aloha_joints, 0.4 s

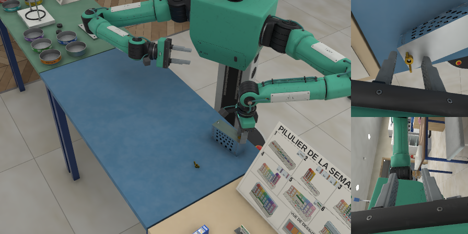R joints 72 58 -73 130 -16 38 -5, 376 -44 291, -29 96 -1, 27 8 -96, 38. L joints 103 57 -107 122 92 -81 -170, 482 256 93, 0 0 -100, -80 -59 0, 41. Torso joints 554. Camera 1559 564 1187, -64 -36 -68, -50 87 1
[1.792, 0.994, -1.868, 2.130, 1.609, -1.414, -2.961, 0.37, 1.256, 1.017, -1.272, 2.266, -0.281, 0.662, -0.079, 0.35, 0.554]

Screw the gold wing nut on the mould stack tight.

[1.789, 0.993, -1.862, 2.126, 1.613, -1.418, -2.834, 0.37, 1.256, 1.017, -1.272, 2.265, -0.281, 0.663, -0.080, 0.35, 0.554]
